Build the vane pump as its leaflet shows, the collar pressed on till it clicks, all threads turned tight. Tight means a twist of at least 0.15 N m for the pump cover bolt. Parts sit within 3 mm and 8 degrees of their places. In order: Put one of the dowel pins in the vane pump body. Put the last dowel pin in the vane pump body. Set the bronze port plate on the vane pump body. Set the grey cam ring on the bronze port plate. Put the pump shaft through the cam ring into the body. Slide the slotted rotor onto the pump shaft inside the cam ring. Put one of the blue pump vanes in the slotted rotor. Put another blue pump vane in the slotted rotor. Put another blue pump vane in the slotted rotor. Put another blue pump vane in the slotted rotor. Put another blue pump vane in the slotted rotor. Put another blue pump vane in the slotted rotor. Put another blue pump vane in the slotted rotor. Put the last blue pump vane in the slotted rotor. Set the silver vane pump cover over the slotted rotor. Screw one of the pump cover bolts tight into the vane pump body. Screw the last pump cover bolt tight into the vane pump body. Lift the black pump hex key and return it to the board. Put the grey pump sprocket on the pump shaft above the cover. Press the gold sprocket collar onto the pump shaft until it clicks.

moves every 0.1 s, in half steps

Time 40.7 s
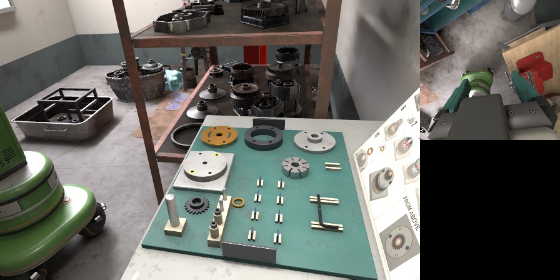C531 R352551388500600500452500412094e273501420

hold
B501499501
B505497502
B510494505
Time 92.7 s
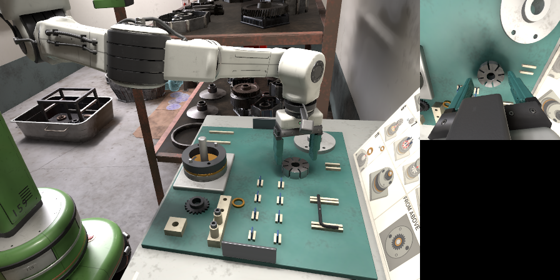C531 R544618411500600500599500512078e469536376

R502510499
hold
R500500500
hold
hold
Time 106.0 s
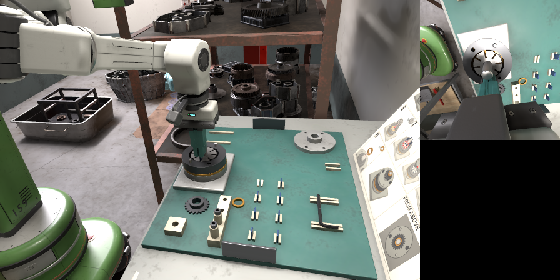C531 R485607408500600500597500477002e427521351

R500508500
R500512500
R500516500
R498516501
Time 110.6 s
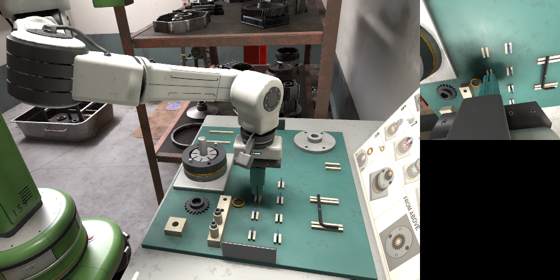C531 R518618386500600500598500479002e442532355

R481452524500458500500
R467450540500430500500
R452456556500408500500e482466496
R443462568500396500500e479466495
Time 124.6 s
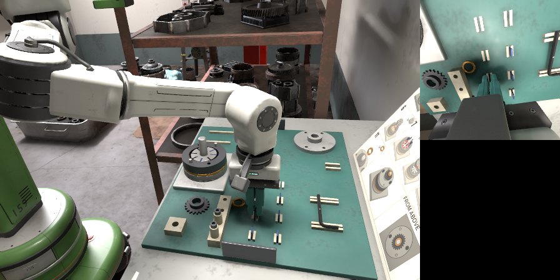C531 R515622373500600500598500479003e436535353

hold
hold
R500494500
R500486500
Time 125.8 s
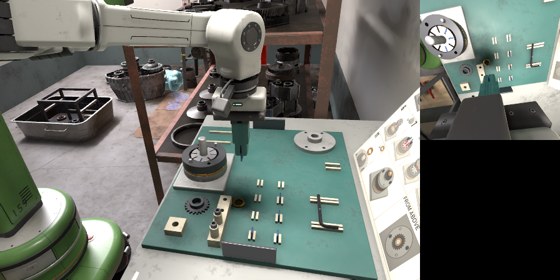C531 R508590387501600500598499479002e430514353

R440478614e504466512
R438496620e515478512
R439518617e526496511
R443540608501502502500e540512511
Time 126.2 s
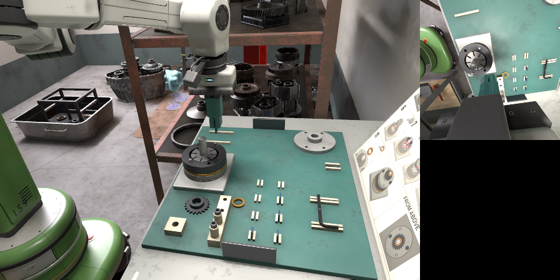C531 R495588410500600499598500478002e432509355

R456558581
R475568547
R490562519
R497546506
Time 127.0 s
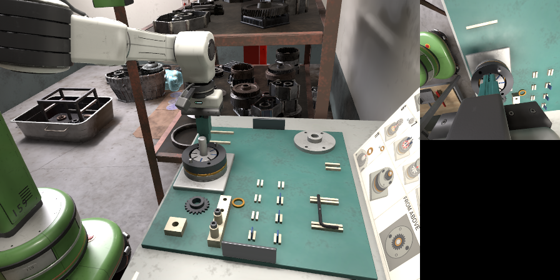C531 R488606422499600500597500477002e440521356

R500500500
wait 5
R500500500
R500502500
R500504500
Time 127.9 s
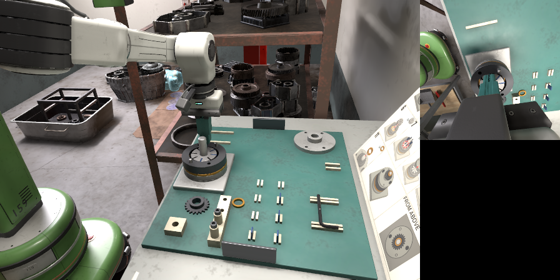C531 R489607422500600500597500477002e440521356

R500508500
R500512500
R498516501e501506497
R498516501e501506497
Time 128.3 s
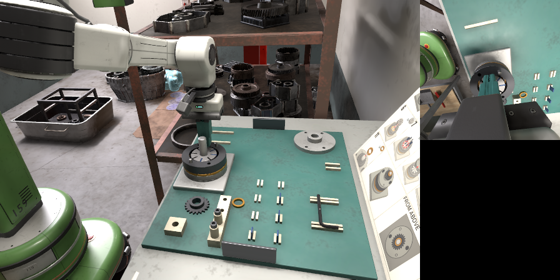C531 R488609422499600500597500477002e441523356

R500514500e501508497
R500508500e502506499
R500502500e499502498
R500500500e500500500
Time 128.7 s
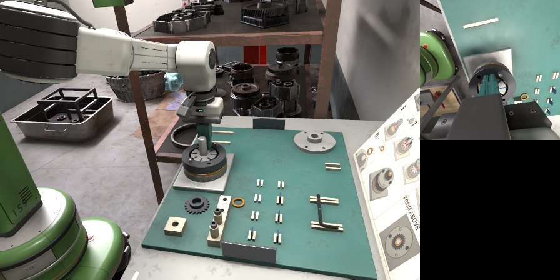C531 R488611422500600500597500478002e441524356

hold
hold
R500500500500500500510
R500500500500500500508
hold
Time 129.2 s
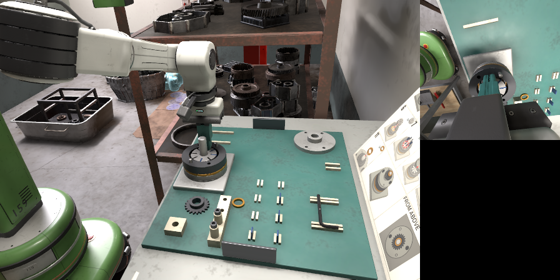C531 R488611422500600500597500478005e441524356

hold
R500492500
R500480500
R500468500
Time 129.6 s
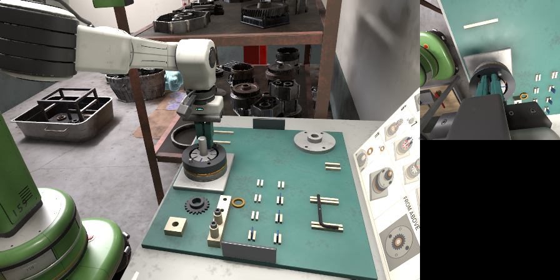C531 R489609422500600500597500477009e441523356

R499456498
R498448501
R498446501
R511454490e488464502
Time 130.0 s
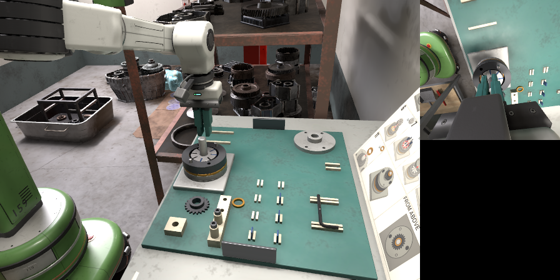C531 R488599422500600500597500478009e439516356

R530468471e489474501
R551488451e495494498
R568514436500498500500e502518495
R577532426e512528498
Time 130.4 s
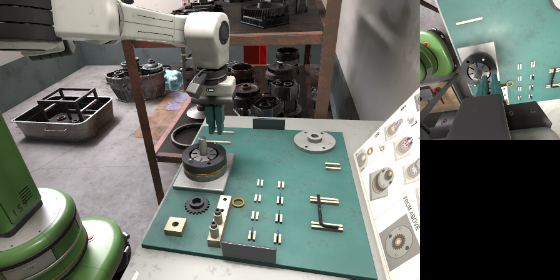C531 R498597413500600500598500478009e438514356

R579540423
R579542423
R578546424
R576548425499498498500e532542510
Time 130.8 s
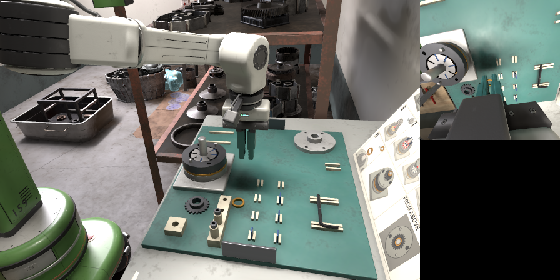C531 R515606397499600500598501478009e443523357

R574548426e537542515
R564546437e535542516
R547546456e527540513
R527542475e519526510
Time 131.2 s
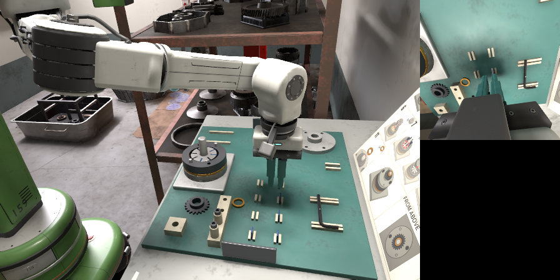C531 R528615384499600500598501479009e450531360

R513534491e510520506
R502526499
R500518500
R500512500
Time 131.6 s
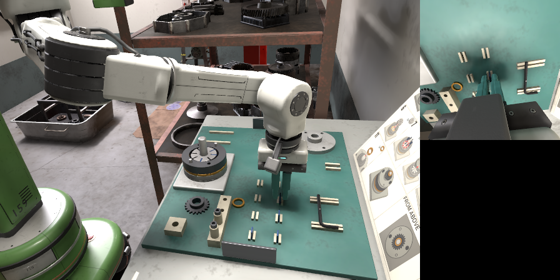C531 R530621383500600500598500479009e451535361

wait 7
R500500500500500500491
hold
hold
hold
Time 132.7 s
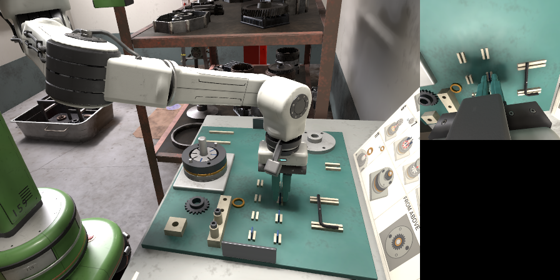C531 R530622383500600500598500479009e451536361

hold
hold
R500494500
R500486500
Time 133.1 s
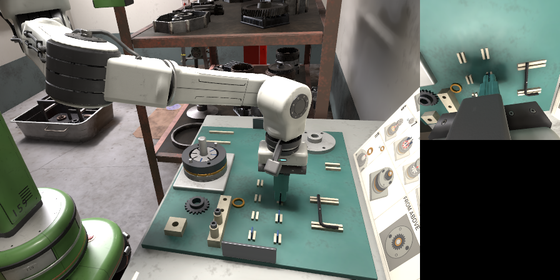C531 R530622383500600500598500479002e451535361

R490472507500512500500
R472458519500532500500
R449444536500552500500e463452481
R425438550500570500500e456442480
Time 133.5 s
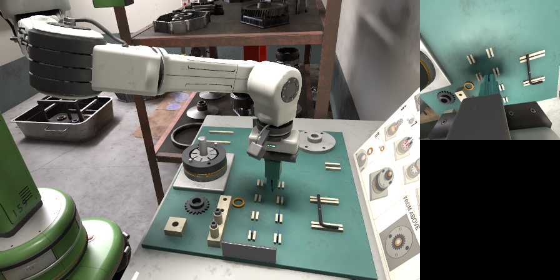C531 R524614387500600500591500459002e447529358

R412436561501580502500e446442478
R405438565501582502500e446442483
R405438565501580502500e449440488
R403440566501580502500e452440494
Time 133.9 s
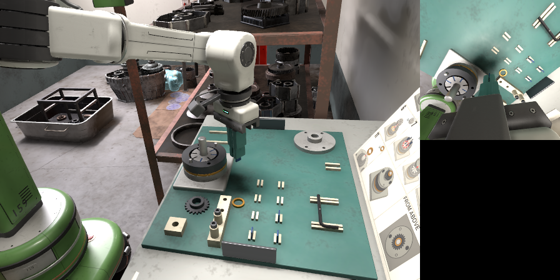C531 R505601400500600499554499416002e436517355

R403442568503582501500e453442497
R403448568503584501500e457450500
R419464558501574502500e469486493
R447488537501552502500e484516490
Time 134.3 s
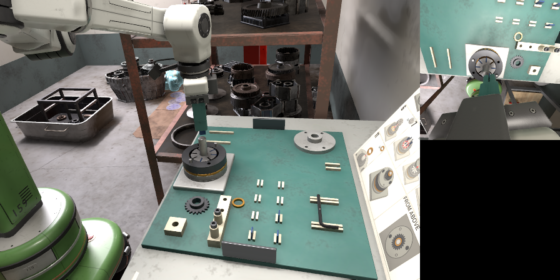C531 R486590413500600500500500400002e427508354

R469504523501534502500e495508496
R484506513501520502500e506436524
R494502505500510500500e509412536
R498498501e503446523
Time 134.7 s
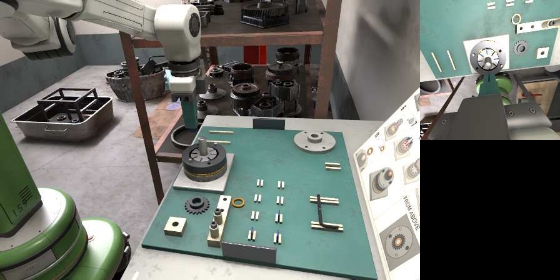C531 R481591416500600500482500402002e428499357

hold
hold
hold
B499500500
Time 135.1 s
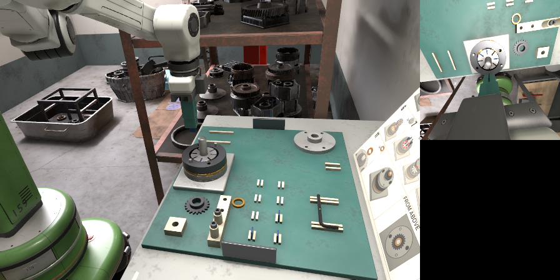C531 R481591416500600500482500402002e428498358

B493500500
B487500500
B489500500
hold
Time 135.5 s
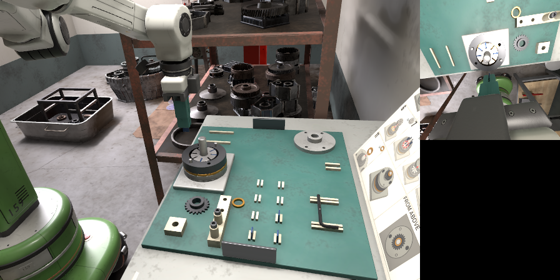C531 R477591416500600500482500402002e424498359

hold
hold
hold
hold
R500510500
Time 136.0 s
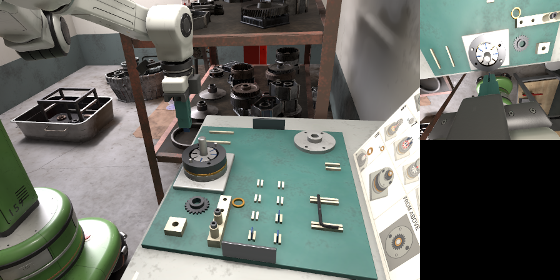C531 R478591416500600500482500402002e424498359

R502524499e508534489
R507542501500504500500e518562482
R510554502500506500500
R512556501499506498500
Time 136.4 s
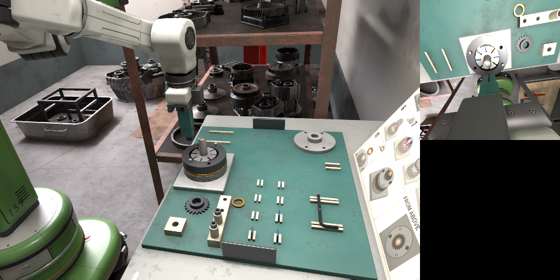C531 R479599416499600500480500402002e427508356

R509546500499506498500
R505530502
R503514501
hold
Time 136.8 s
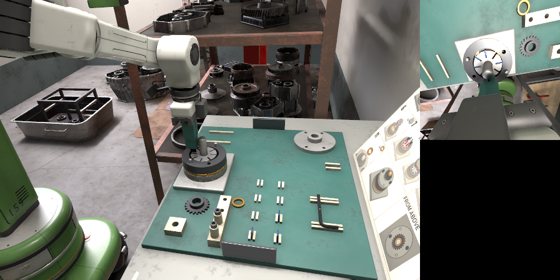C531 R480606417500600500477500403002e430514355

R500500500
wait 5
R500500500
R499502498
R499506498
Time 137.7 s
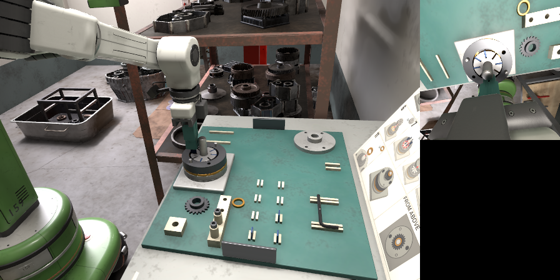C531 R480607416500600500477500403002e430514355

R498508501
R499512503
R500516500501498502500
R500516500
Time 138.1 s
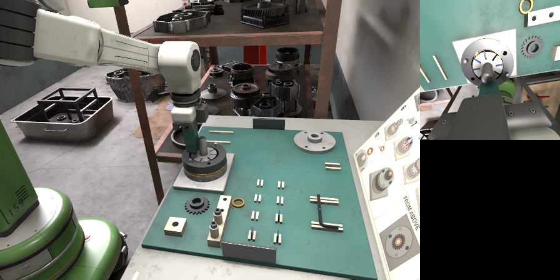C531 R480610416499600500478500402002e431516355

R500514500500500500500
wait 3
R500500500500500500510
R500500500500500500508
hold
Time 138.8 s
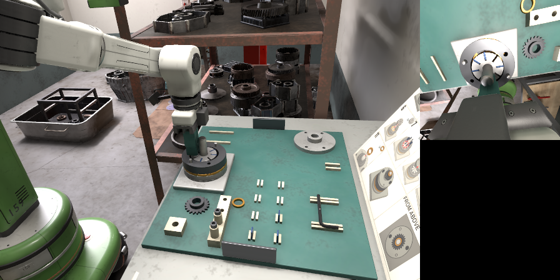C531 R480611416500600500478500402002e431518355

hold
hold
hold
R500492500
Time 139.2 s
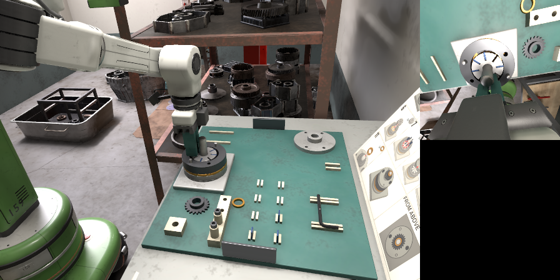C531 R480611416500600500478500402009e431518355

R500482500
R500468500e493468504
R498456501
R498448501
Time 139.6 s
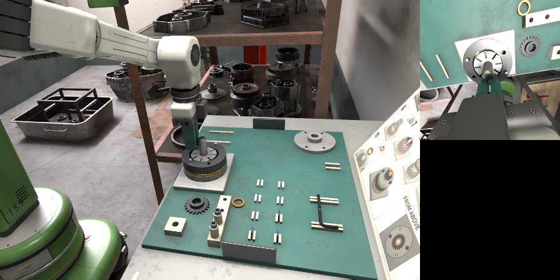C531 R480605417500600500478500402009e430513356

R500446500
R513454486500486500500e480500492
R534468466500460500500e482518487
R556490442500438500500
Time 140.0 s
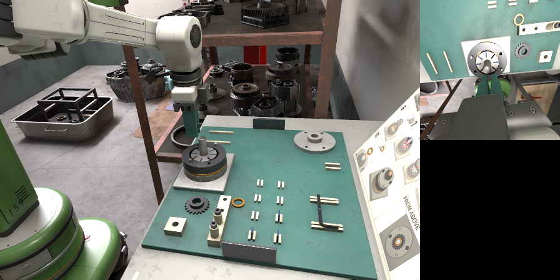C531 R483596413500600500490500400009e426511355

R575512423500424500500
R586530413500418500500
R589538411500418500500e530538502
R586542410500420500500
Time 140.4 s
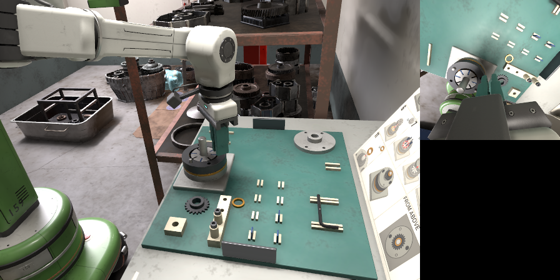C531 R500601396499600501545501411009e429518354

R586544410499422498500
R586548413499422498500
R586548413499420498500e550546519
R574548426499424498500
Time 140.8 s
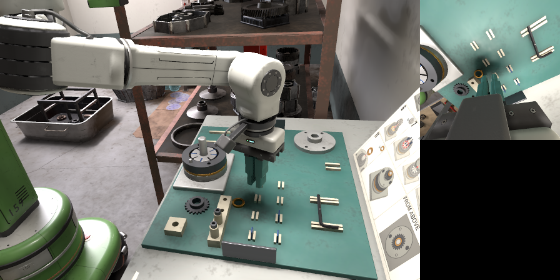C531 R518610378499600501586501449009e439528357

R556546444496438497500
R533544467496458497500
R515536485499480498500
R504526495
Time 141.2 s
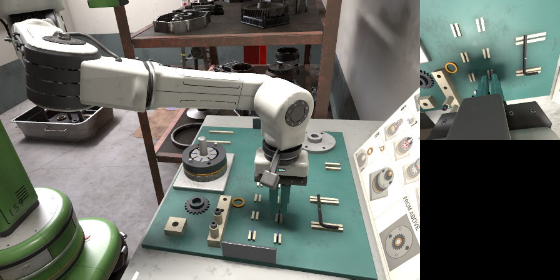C531 R526619370500600501598501479009e445536360

R500518500
R501512502
hold
hold
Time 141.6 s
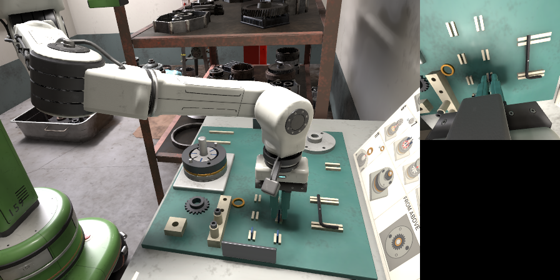C531 R527622370500600501598500479009e445538360

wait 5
R500498500500500500490
hold
hold
R498500501
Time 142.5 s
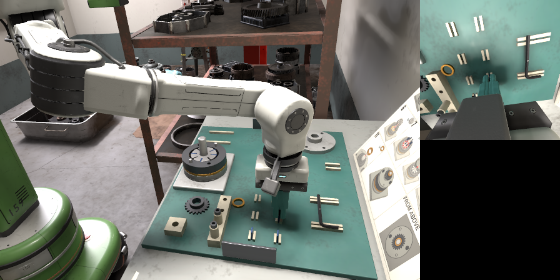C531 R527622370500600500598500479002e445538360

hold
hold
R500496500
R500488500
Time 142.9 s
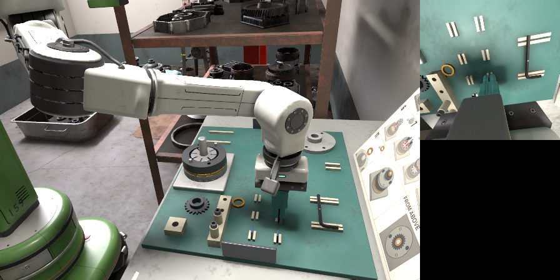C531 R527622370500600500598500479002e445538360

R490474507500506500500e493476495
R475460522500516500500
R454448542500526500500
R433446562500536500500e452452477
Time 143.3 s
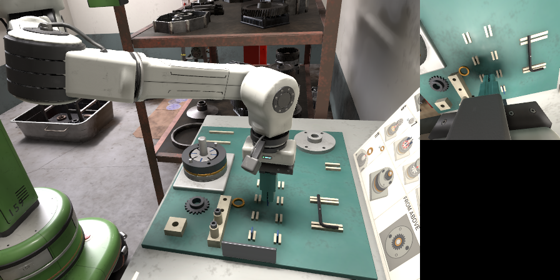C531 R520613376501600500594500466002e440532358

R419446574500540500500e446448478
R413446579501540502500e449446484
R412448582501540502500e453450488
R412450582501540502500e458452493
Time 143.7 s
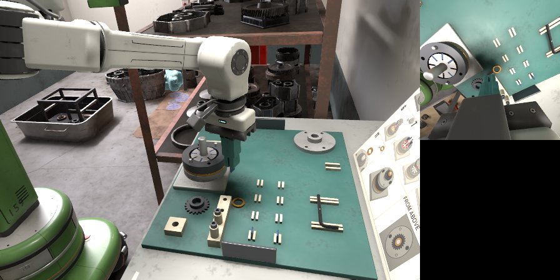C531 R502602393501600499580499440002e430521354

R412454582501542502500e464458496
R412458582501542502500e468458499
R421474573501540502500e478468500
R437498557501534502500e487486497
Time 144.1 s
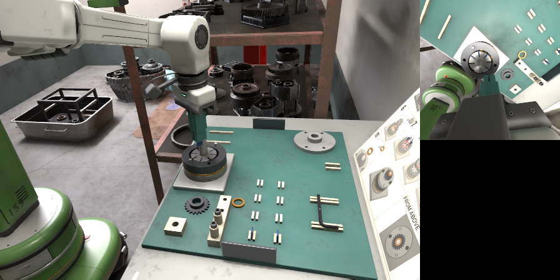C531 R484595408500600499559499420002e423512353

R460518536503524501500
R484530517
R497534504
R500534500
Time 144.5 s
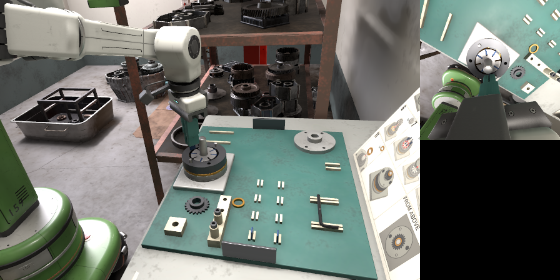C531 R481602411500600501553500415002e423516353

R500530500
R500526500
R500520500
hold
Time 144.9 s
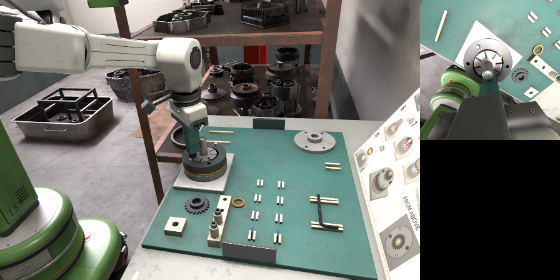C531 R481607411500600500553500415002e425520352

hold
hold
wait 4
R501500502498500501500
R503502501
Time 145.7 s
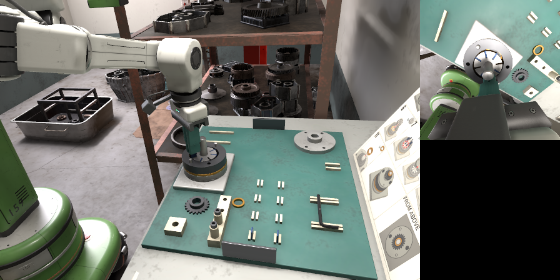C531 R481607412500600500553500415002e425520352

R503504501
R500508500
R500512500
R500516500
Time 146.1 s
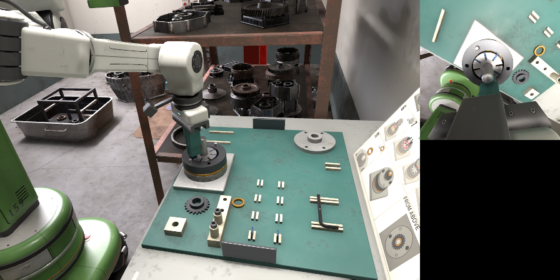C531 R481609411500600500553500415002e426522352

R500516500
R500514500
hold
hold
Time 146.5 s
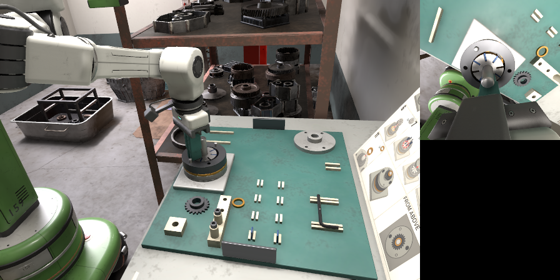C531 R481611412500600500553500415002e426524352

hold
R500500500500500500510
R500500500500500500508
hold
hold
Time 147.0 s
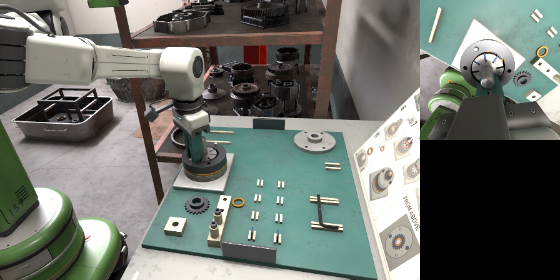C531 R481611411500600500553500415012e426524352

R498492501e502488504
R500480500
R500466500
R500456500
